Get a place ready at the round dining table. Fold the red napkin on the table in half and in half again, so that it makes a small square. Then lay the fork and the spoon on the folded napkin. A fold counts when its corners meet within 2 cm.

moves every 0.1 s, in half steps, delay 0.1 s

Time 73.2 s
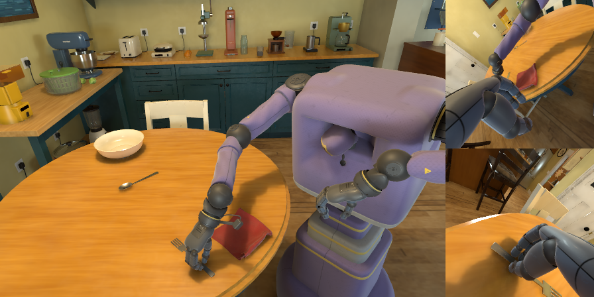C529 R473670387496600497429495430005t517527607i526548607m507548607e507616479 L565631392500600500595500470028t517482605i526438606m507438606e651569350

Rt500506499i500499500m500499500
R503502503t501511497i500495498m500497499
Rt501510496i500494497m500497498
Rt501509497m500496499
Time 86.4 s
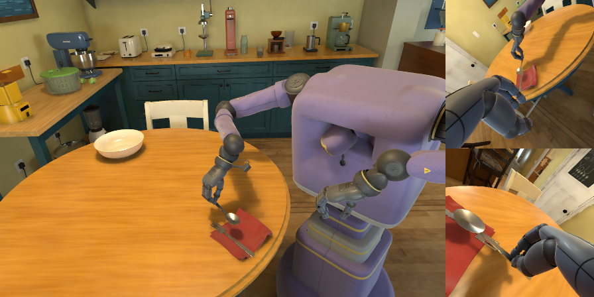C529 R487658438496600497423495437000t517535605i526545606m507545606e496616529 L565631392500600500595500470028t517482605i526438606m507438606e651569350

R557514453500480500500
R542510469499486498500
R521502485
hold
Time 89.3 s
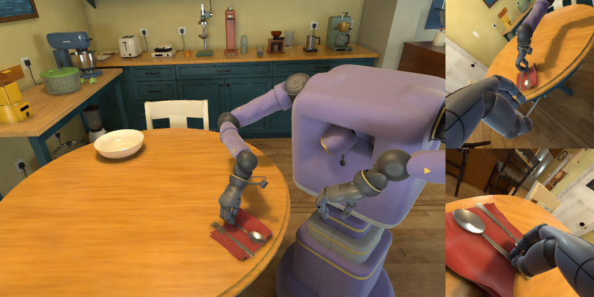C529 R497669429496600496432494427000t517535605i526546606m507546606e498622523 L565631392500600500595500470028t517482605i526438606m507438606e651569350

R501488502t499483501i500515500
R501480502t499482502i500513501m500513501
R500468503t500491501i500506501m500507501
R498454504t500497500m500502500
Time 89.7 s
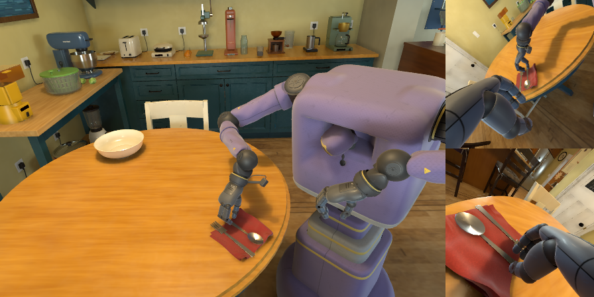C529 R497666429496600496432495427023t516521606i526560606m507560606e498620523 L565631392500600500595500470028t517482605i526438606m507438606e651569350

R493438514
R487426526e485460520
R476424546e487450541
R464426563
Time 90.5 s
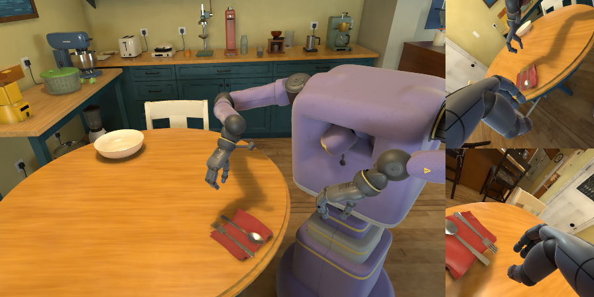C529 R486638448496600496432495427025t517520606i526561607m507561607e496602543 L565631392500600500595500470028t517482605i526438606m507438606e651569350

R488476523
hold
hold
hold
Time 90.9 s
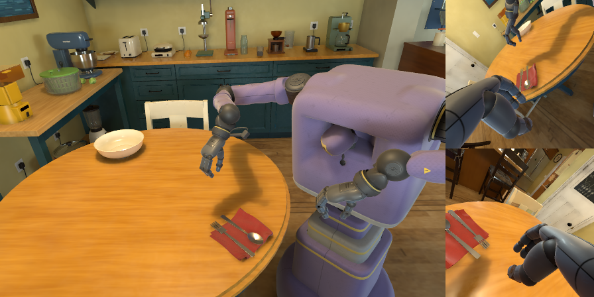C529 R483634452496600496432495427025t517520606i526561607m507561607e497600546 L565631392500600500595500470028t517482605i526438606m507438606e651569350

hold
hold
R503498500
hold
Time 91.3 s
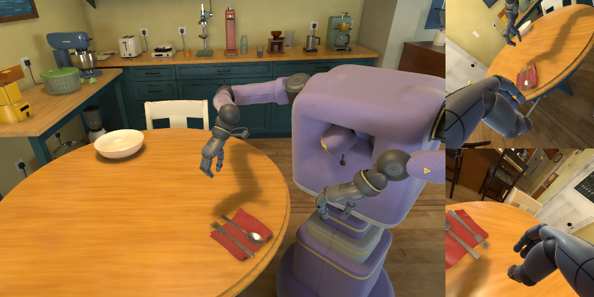C529 R483634452496600496432495427025t517520606i526561607m507561607e497600546 L565631392500600500595500470028t517482605i526438606m507438606e651569350

hold
hold
hold
hold
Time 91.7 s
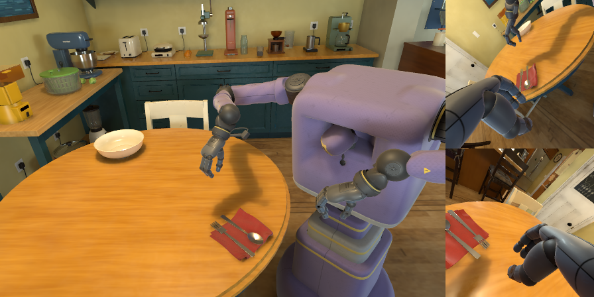C529 R483634452496600496432495427025t517520606i526561607m507561607e497600546 L565631392500600500595500470028t517482605i526438606m507438606e651569350

done
